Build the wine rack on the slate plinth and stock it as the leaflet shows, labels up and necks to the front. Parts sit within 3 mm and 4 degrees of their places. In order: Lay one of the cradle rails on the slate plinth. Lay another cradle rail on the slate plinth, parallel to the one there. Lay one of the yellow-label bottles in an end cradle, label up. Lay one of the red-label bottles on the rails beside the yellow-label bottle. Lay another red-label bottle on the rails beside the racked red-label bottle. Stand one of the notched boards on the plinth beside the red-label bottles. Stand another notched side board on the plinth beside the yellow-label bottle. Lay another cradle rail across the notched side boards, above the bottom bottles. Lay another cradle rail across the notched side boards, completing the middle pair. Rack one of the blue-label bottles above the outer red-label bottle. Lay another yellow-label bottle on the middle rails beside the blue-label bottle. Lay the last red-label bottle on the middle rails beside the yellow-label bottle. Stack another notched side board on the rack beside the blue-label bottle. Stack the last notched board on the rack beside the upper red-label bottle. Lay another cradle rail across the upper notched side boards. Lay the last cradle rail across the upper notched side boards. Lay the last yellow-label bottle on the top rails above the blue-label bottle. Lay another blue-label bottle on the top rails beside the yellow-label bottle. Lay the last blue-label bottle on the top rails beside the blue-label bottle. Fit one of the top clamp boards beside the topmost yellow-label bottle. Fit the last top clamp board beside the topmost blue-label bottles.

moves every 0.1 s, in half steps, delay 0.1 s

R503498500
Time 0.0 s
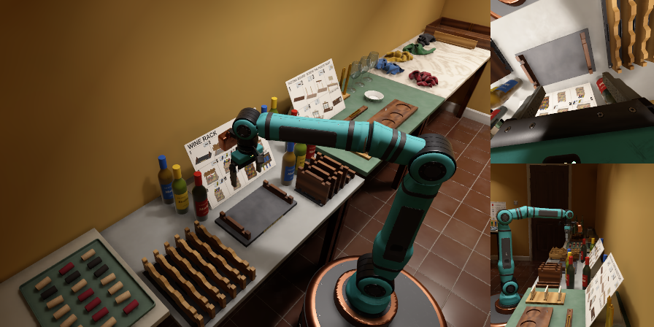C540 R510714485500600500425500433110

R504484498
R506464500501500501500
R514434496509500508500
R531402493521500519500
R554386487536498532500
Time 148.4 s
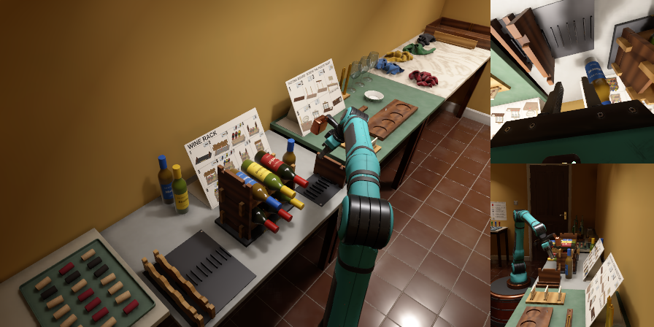C540 R594731541470591528431499428036

R564548541
R536528523
hold
hold
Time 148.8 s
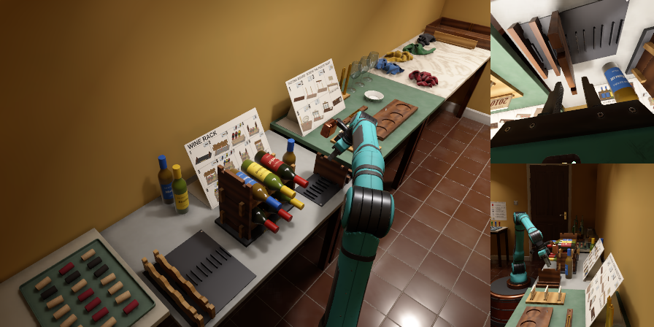C540 R606740549470591528431499428036

hold
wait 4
R499496496
hold
hold
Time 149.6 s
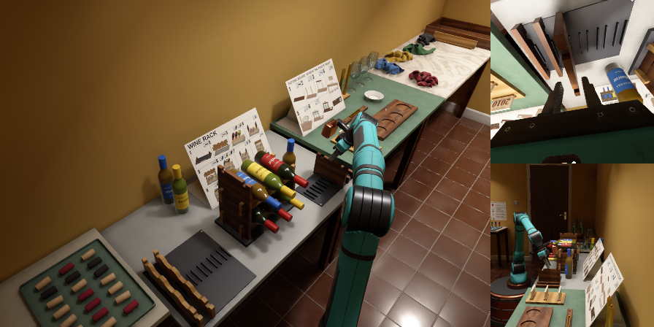C540 R607740550470591528431499428036

hold
hold
R499514496501502499500
R499534496
R499554496
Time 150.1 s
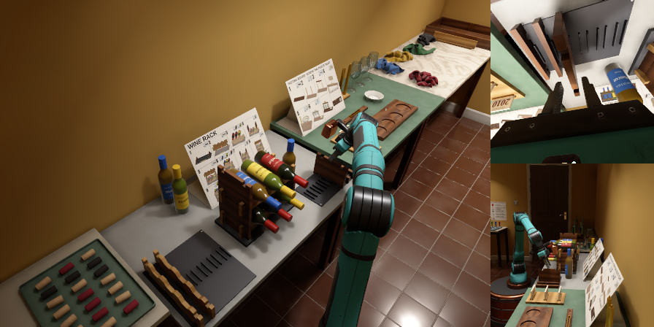C540 R607741549470591528431500428036

R499564496
R500554497
R500540497500500500464
R500522497
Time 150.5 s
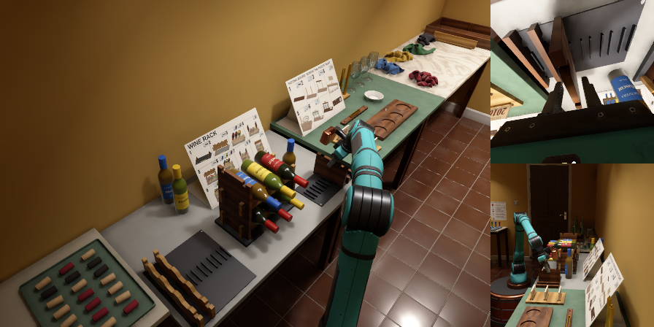C540 R607750549471591529430500428036

hold
hold
R500498497
R500480497
R500454497
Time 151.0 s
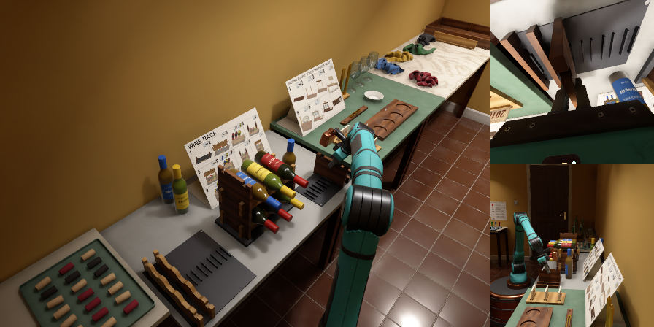C540 R607752549471591529430500428014

R497410497
R494370494
R483344489
R468332481
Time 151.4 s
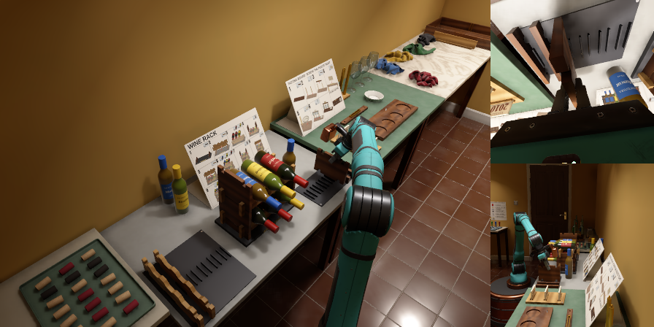C540 R606743549471591528430500428014

R448328473
R434330467
R423336461
R413342457
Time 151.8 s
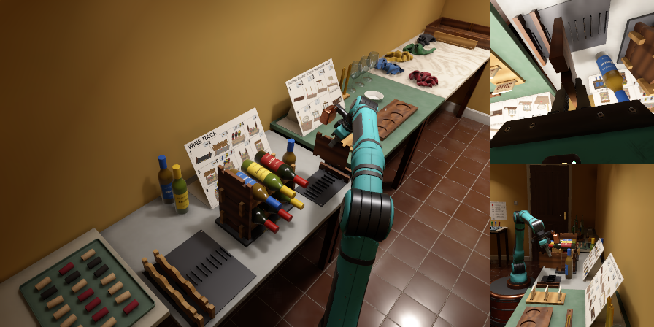C540 R601719546471591529430500429014

R402352451
R389364447
R372390438
R358422432
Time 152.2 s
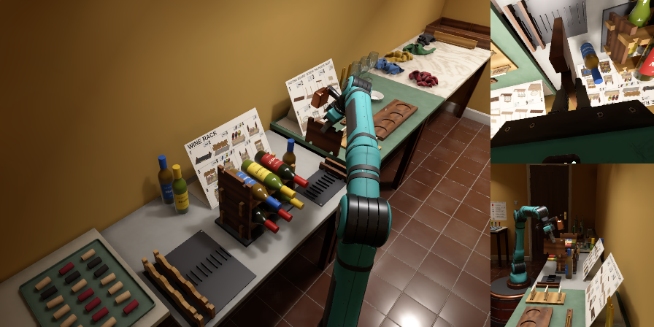C540 R587697540471591529430500429014

R348462428
R342498428
R351530431
R362550437
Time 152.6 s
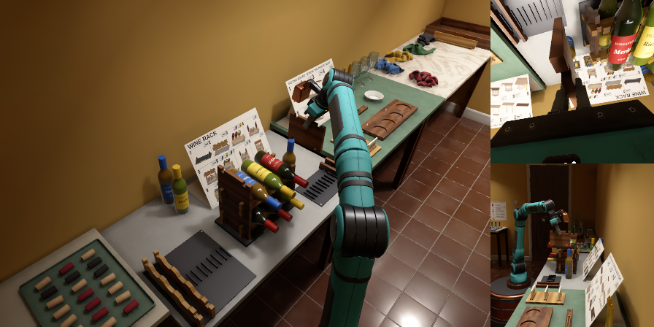C540 R566688531472591529430501429014

R393556448
R424552462
R455534477
R479518487
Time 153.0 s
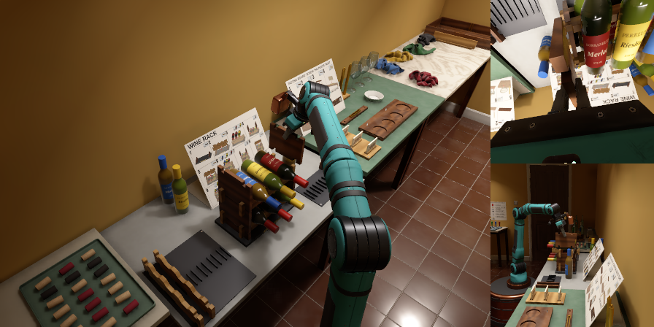C540 R547696523471591529430500429014

hold
hold
hold
hold
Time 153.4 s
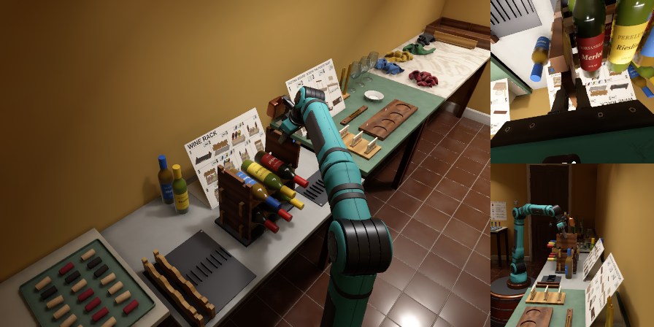C540 R545699521471591529430500428014

R500504497500498500500
R500512497
R500522497
R500526497
R500530497
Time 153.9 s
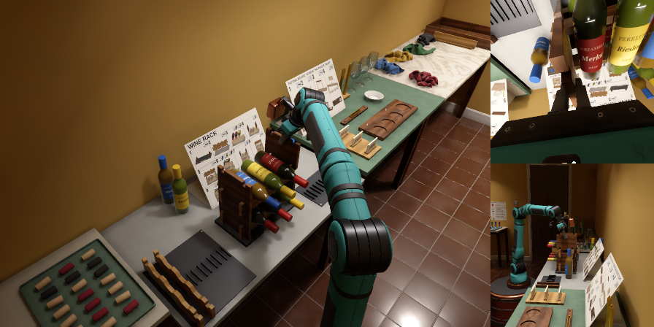C540 R545701522471591528431500428014

R500534497
R500536497
R500536497
hold
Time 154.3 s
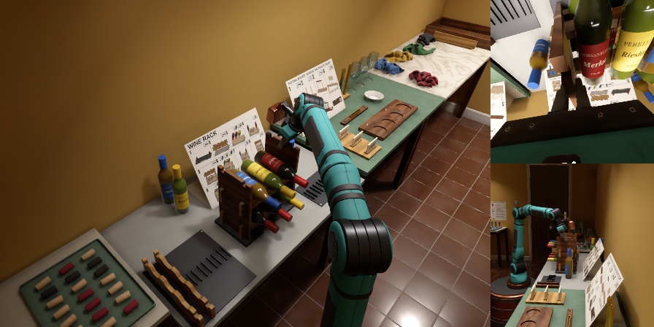C540 R545706522471591529431500428014

R499514496
hold
hold
R500502497
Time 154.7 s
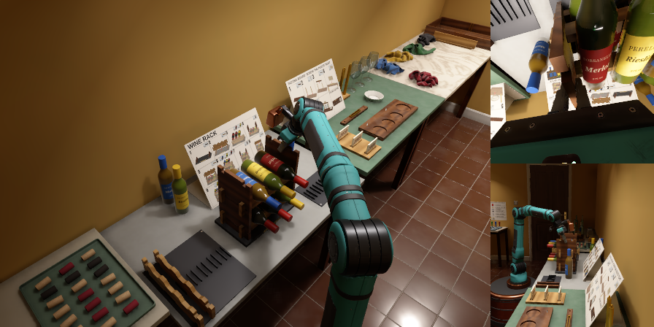C540 R545709522471591529431501428014

hold
R500496497500500500500
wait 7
R500496497500500500512
hold
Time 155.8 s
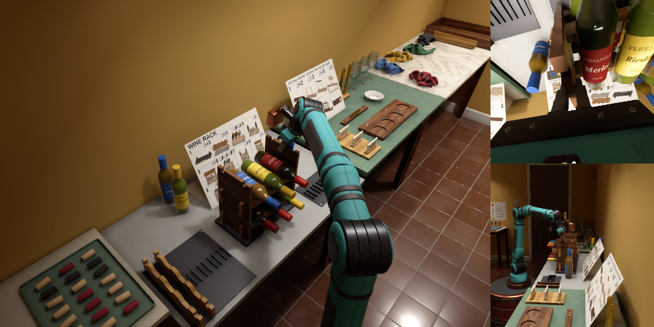C540 R545709522471591529431501428014

hold
R500486497
R500468497
R493438490
